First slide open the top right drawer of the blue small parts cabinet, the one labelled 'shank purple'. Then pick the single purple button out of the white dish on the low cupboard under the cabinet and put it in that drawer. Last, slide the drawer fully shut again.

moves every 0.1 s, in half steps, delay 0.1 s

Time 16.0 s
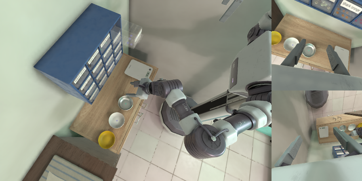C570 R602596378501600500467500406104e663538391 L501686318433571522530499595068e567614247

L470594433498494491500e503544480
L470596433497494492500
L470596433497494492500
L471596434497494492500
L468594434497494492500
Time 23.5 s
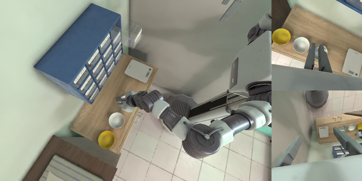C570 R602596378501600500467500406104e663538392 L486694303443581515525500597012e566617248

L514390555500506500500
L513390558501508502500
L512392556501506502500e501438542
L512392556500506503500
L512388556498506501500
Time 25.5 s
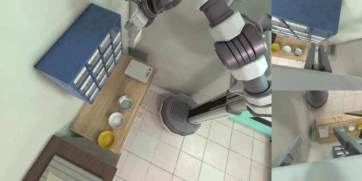C570 R602596379501600500467500406104e663538391 L496612366446580525542500591012e581573312

L484570509496500491500e495554556
L488556501497500492500e493546540
L493540500499500496500e492534523
L497528500
L502522499
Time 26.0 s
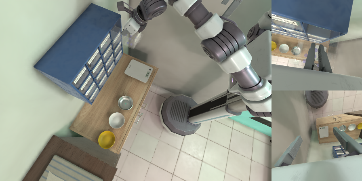C570 R602596379501600500467500406104e663538391 L492626370451584522542500591012e580584324

L503512498500500500500
hold
hold
hold
hold
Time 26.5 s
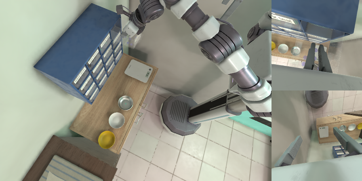C570 R602596379501600500467500406104e663538391 L491629370452585522542500591012e579585324

L506500495
L508500494
L510502493
hold
hold
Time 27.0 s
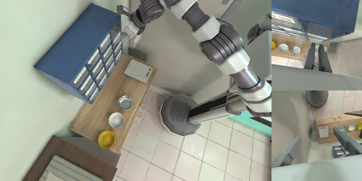C570 R602596379501600500467500406104e663538391 L492630370452585522542500591012e579585323

hold
hold
L505500496500500500510
L505500496500500500509
hold
hold
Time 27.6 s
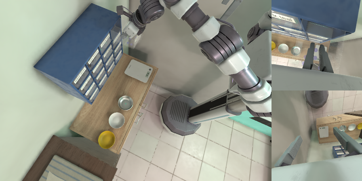C570 R602596379501600500467500406104e663538391 L492630370452585522542500591019e578585322

L506496495
L509488496501500502500
L514472492501500504500
L522450489503500508500
L529430486506500511500
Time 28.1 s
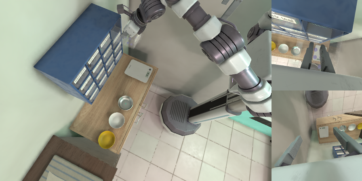C570 R602596379501600500467500406104e663538391 L492627369451584523542500591021e579583321

L540418477507500512500
L554426472506500515500
L568452467506500515500
L576480465508500514500
L575506466507500512500e493490398
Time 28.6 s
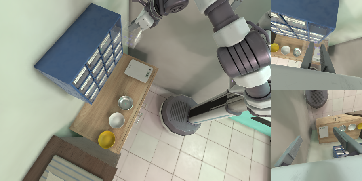C570 R603596379501600500467500406104e663538391 L503611364441577526541501591021e579570298

L564524472506502511500e502492419
L539544486502502506500e498502454
L509554498e488516487
L482540513
L464520519
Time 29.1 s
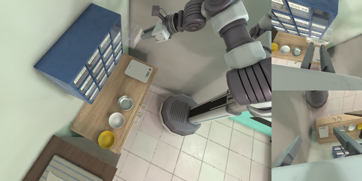C570 R603596378501600500467500406104e663538391 L514617359435570530542500591021e578569281

L452504526500500500500
L443500528
L437498530
L432498533
L432498533
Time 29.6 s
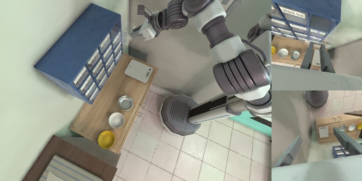C570 R602596378501600500467500406104e663538391 L501620365436571529542500591021e575573291

L434498532
L449496526
L464496519
L477498512
L483498508
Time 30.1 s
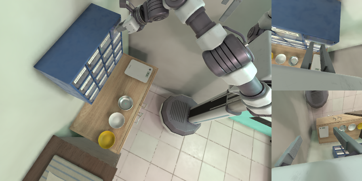C570 R602596379501600500467500406104e663538391 L487620372436571529542500591021e575579308

L492498503
hold
L497498500
hold
hold
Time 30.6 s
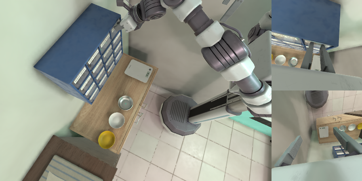C570 R603596378500600500467500406104e663538391 L484620373436571529542500591021e576581313

L506500495501500502540
L520496490502500503540
L545492476504500505540
L571484464503500508535
L586482458504500509500
